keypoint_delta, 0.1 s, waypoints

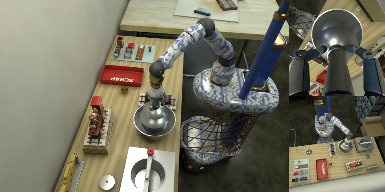R 54 965 812, 0 100 -1, -100 0 -5, 58, tips 0 -37 146, 33 19 147, -31 18 146. Base. Camera 1212, 0 74 67, 100 1 0

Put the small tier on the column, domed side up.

R500500499505501500495501500t500497500i502500499m498501500 B500500500
